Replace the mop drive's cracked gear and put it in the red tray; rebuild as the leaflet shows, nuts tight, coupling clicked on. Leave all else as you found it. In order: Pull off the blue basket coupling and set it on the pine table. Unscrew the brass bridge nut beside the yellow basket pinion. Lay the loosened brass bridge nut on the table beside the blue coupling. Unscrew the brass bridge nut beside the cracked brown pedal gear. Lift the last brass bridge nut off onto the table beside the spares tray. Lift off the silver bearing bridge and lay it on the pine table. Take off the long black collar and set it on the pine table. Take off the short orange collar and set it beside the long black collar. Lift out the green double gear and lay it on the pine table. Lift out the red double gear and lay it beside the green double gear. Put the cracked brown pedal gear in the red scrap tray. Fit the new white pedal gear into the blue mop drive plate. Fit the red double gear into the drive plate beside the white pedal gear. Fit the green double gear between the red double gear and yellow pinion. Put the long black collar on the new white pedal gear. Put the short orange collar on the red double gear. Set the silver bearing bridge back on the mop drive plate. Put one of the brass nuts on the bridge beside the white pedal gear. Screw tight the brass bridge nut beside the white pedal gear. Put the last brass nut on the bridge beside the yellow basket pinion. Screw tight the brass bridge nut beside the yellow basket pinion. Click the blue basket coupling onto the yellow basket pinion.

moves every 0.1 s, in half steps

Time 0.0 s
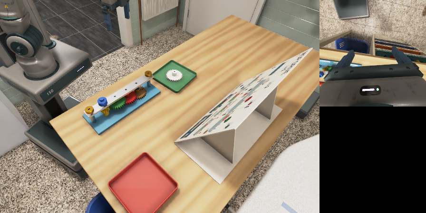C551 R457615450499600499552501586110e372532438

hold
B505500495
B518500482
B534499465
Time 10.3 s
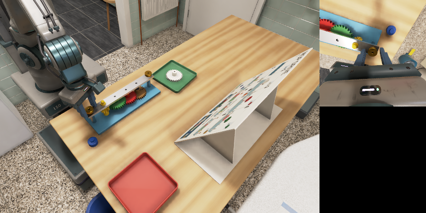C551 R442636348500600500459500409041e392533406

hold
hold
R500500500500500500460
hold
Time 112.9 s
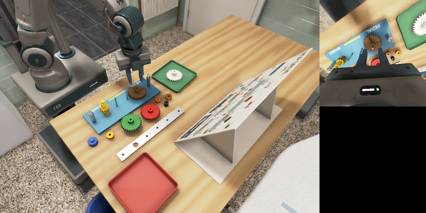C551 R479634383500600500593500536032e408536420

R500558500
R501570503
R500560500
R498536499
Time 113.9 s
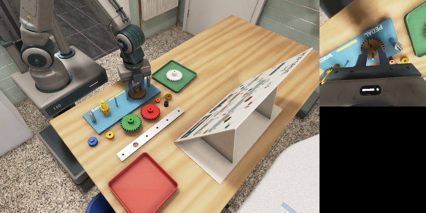C551 R479647383500600500593500536032e416539421

hold
hold
R500496500
R500480500
R500462500
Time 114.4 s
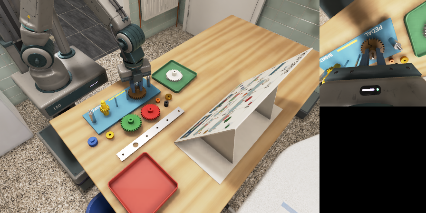C551 R479646383500600500593500536019e415539421

R500450500
R500448500
R499446497
R501444492
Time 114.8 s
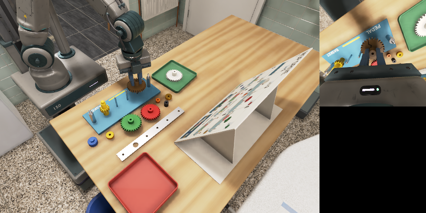C551 R479636383500600500593500536019e409537421

R503448465
R506460432
R509484406
R511504394
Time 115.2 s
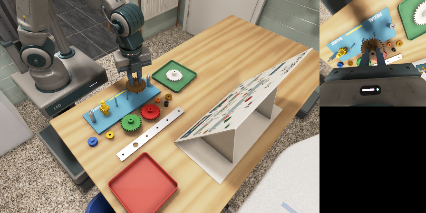C551 R480628371500600500593500536019e411537417

R512514390
R510516389
R510516391
R512516392e559540451
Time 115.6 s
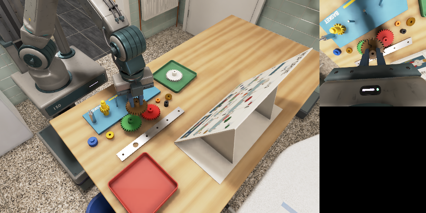C551 R482631349499600501593500536019e424544409

R512514390e557544445
R510514389
R509516389
R508516391499500497500
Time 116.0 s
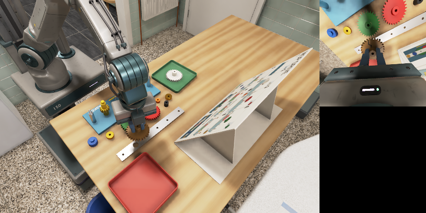C551 R484634329499600501593501536019e435554396

R510516389
R510514389
R510514389
R511514394498500499500
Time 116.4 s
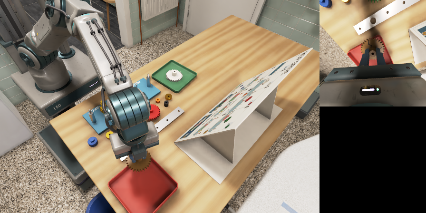C551 R486637304500600501593500536019e440567378

R508512410
R507510430
R503504461
hold
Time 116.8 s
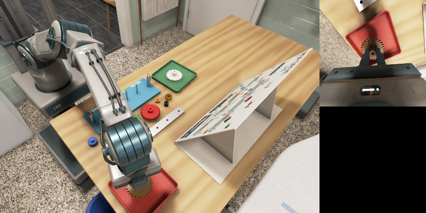C551 R488640289500600500593500536019e440579364

hold
hold
R500528500
R500556500
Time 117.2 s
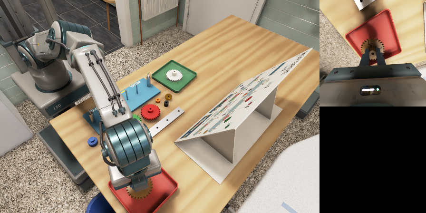C551 R488641289500600500593500536019e441579364

R502562501
R502542501
R500520500
hold
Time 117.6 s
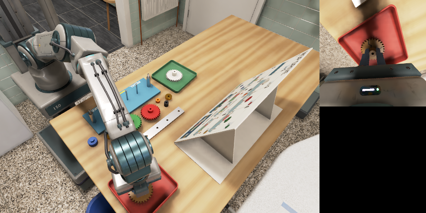C551 R488650289500600500593500536019e442581364

hold
R500502500500500500513
hold
hold
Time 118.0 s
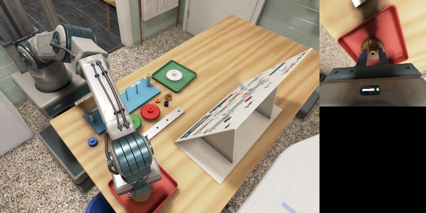C551 R488651289500600500593500536032e442581364

R500498500
R500494500
R500476500
R501454504
